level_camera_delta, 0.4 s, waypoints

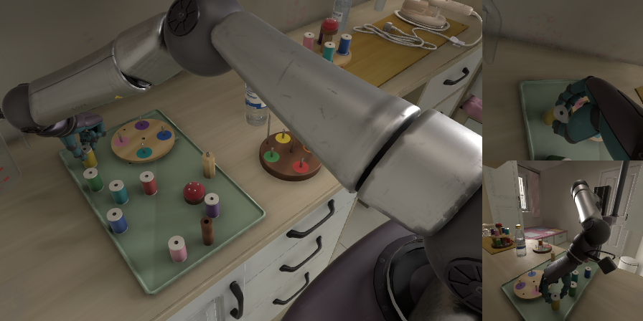R -347 561 567, 0 100 0, 4 0 100, 20, tips 15 30 124, 24 66 125, 6 64 124, -10 40 63, -21 39 57. Base. Camera 613, 1 72 69, 100 -2 0

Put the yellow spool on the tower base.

R523477504500501500485t501509498i499492498m501496499r500500496l500500496 B500500500
